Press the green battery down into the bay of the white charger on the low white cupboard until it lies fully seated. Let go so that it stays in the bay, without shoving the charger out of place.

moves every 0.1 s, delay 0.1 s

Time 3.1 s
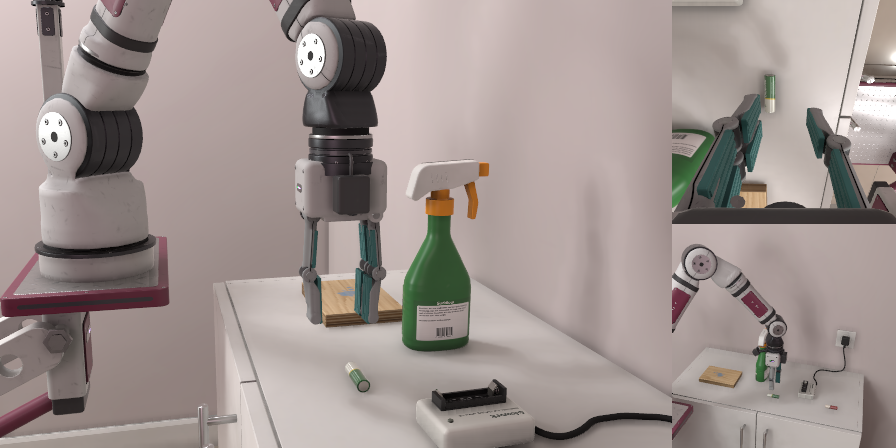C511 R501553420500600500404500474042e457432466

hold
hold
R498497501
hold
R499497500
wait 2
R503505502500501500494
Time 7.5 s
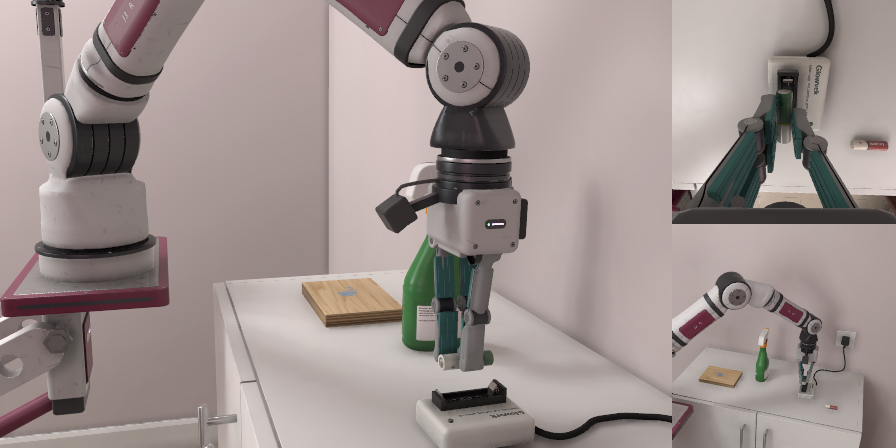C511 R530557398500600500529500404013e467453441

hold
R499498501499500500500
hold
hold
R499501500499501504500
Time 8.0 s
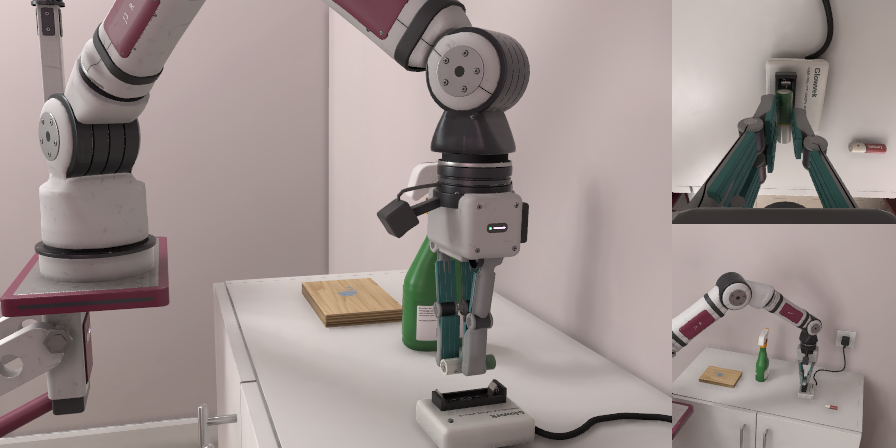C511 R530557398500600500529500404013e467453442

R498505499498501507500
R499506500498501509500
R499504500498501508500
R500504501
R499503501
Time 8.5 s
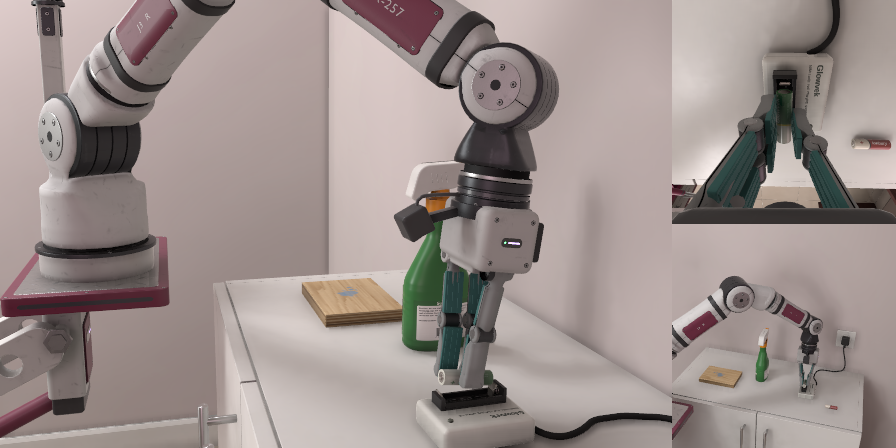C511 R530561398487599497527500404013e474459443

R499502500500500499500
R500502500501500497500
R499501500501500495500
R499500501501500495500
R499500501501500496500
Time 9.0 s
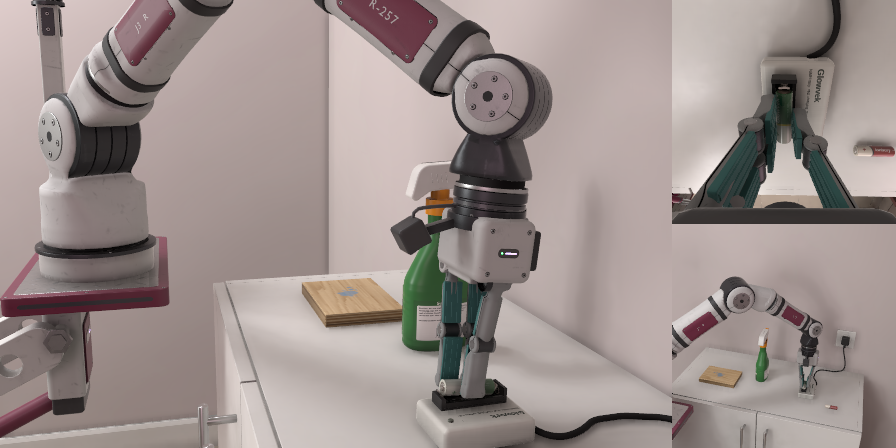C511 R530563398493600498527500404013e472458442

R499501501501500498510
R499499500500500499506
hold
hold
R498496500
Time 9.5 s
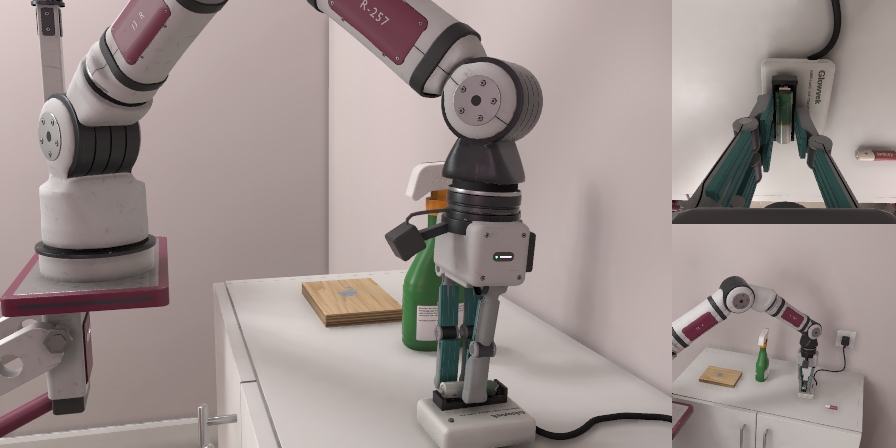C511 R530563398495600498527500404019e471457441

R498489501501500497500
R499482501501500495500
R499484500501500496500
R499491501
hold
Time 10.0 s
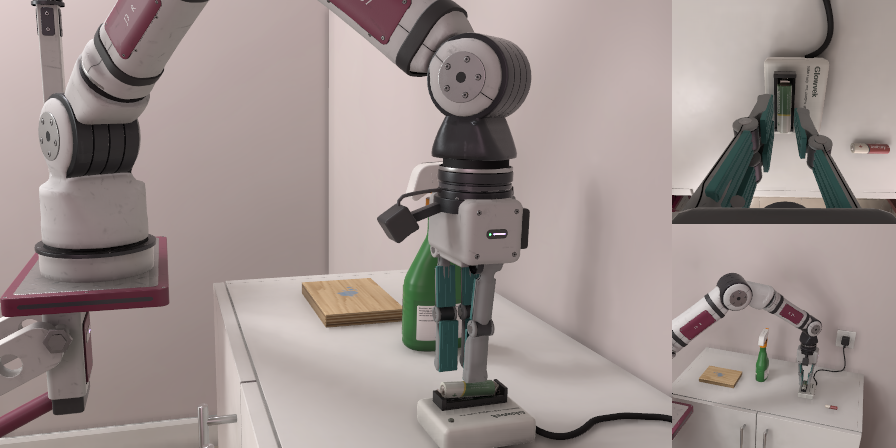C511 R530558398500600500527500404019e467454441

hold
R499498500500500500481
hold
hold
hold
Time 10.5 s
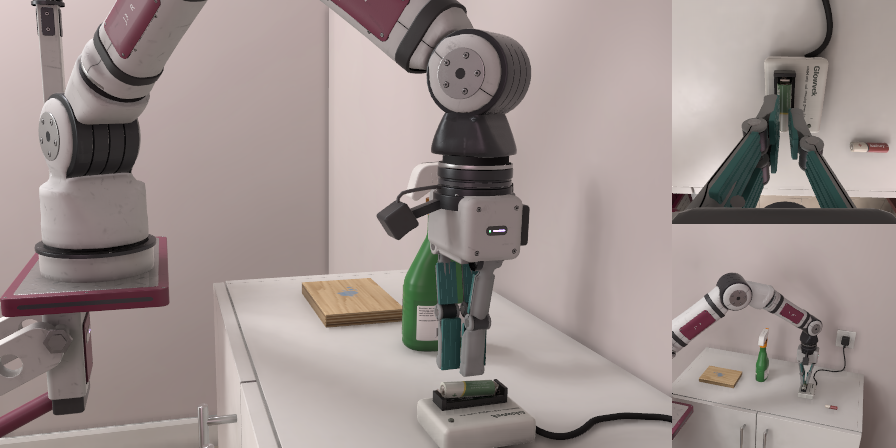C511 R530558398500600500527500404000e467454441

R499499501
R499503501
R499507501
R499507500
R499505500
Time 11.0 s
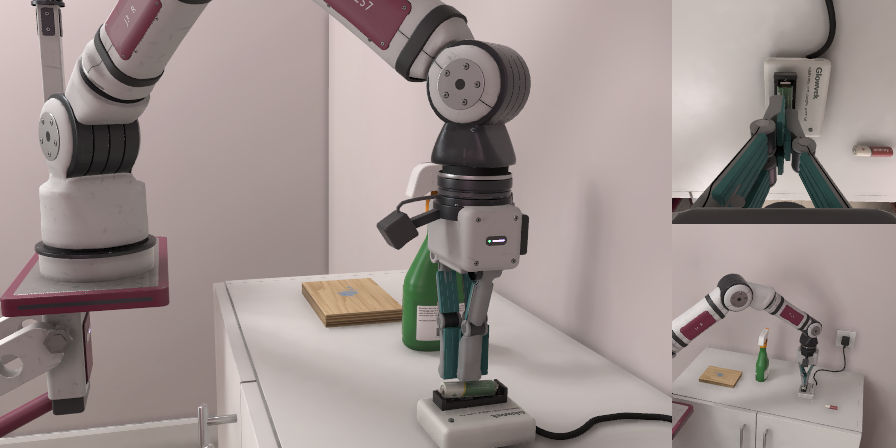C511 R530561398500600500527500404000e468455441

R499505500
R499505501
R499503501
hold
hold
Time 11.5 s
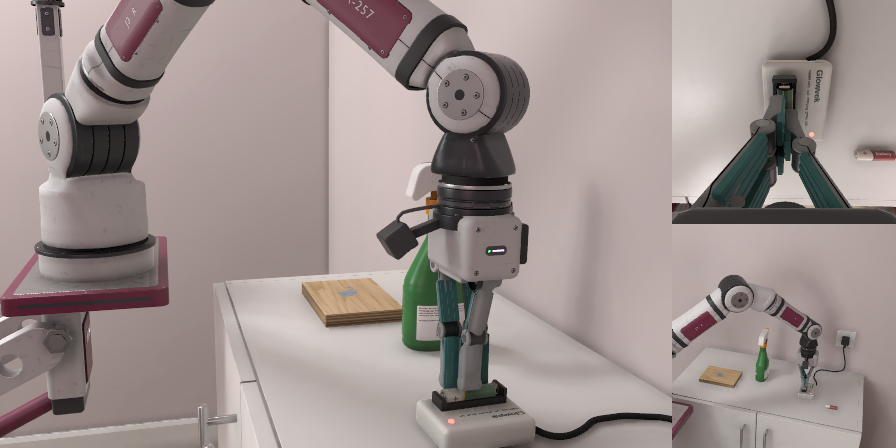C511 R530562397500600500527500404000e468456440

hold
hold
R498494502500500499500
R498485502499500498520
R497474503495500494500
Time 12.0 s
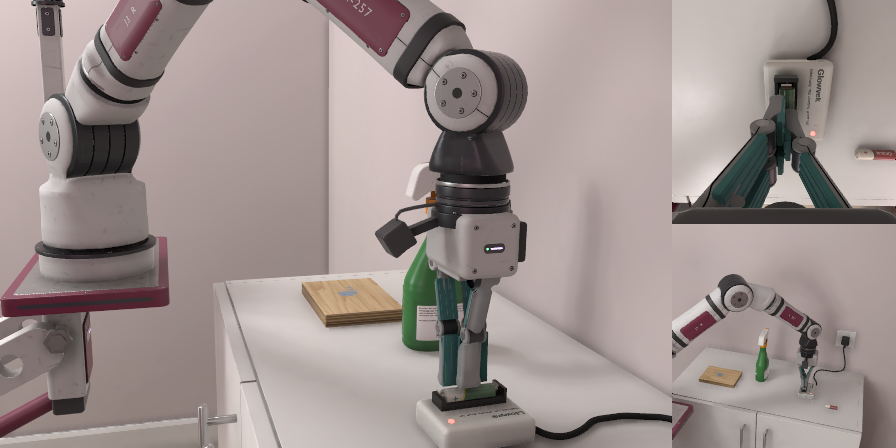C511 R530559398501600499527499404004e467453441

R495469505491499491540
R492468506489499488528
R490470508488500485535
R488471510487500484500
R487472511487500485520
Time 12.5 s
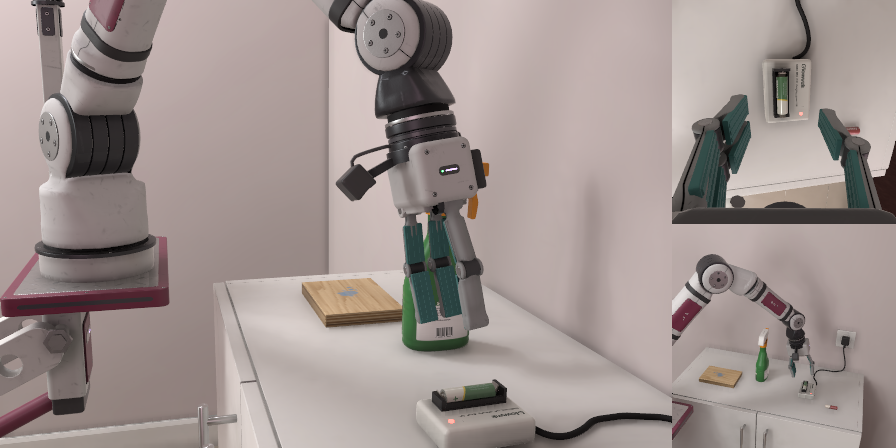C511 R525545401525595480524473407080e452435455

R487476512489500488500
R487479512492500490500
R490484509495500493500
R492489506496500496500
R495494504498500498500
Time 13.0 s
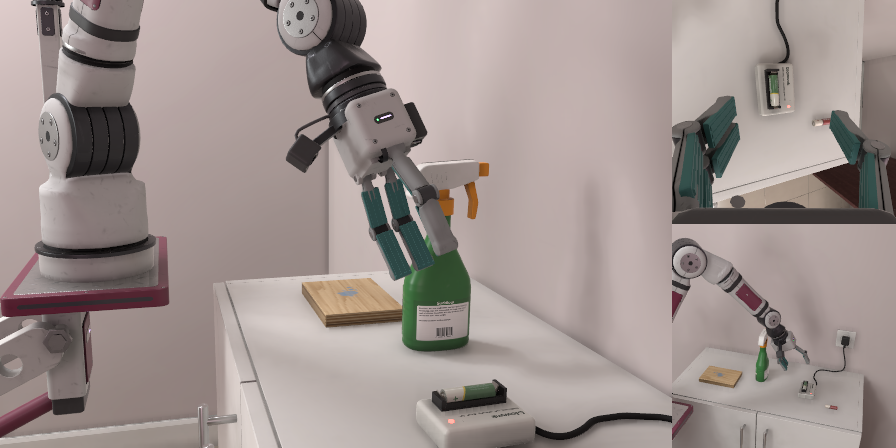C511 R519535406540585467518457412084e442426466

hold
hold
hold
hold
hold
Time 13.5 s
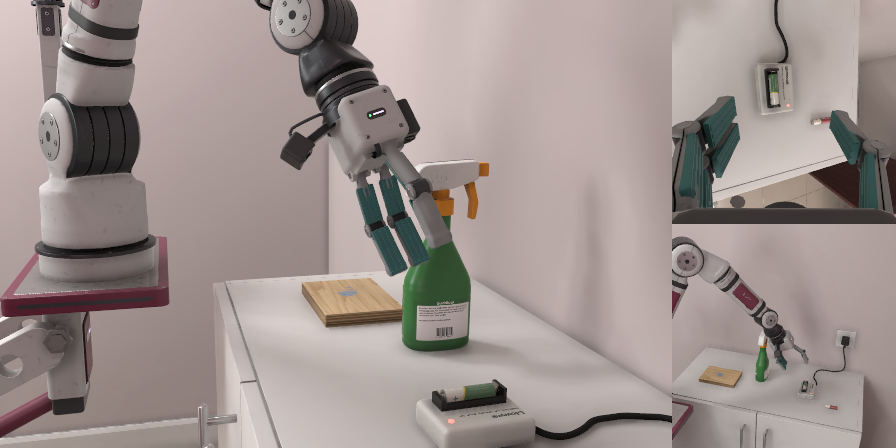C511 R519535407541585466518456412084e442425467

hold
hold
hold
hold
hold
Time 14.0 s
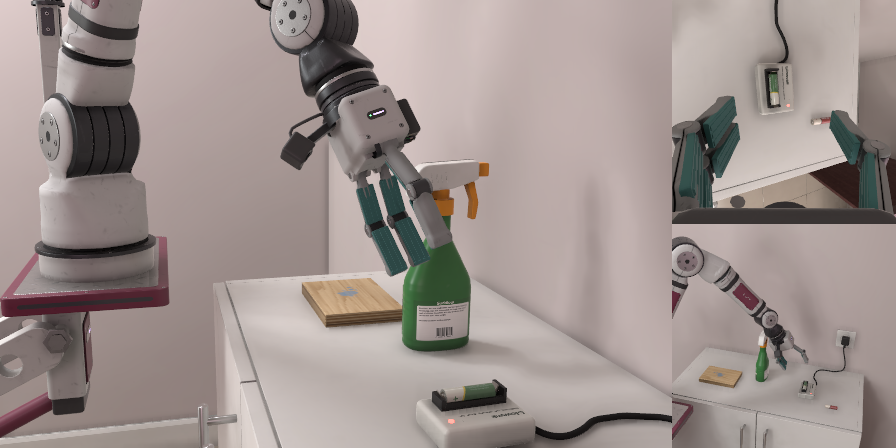C511 R519535407541585466518457412084e442425467

done
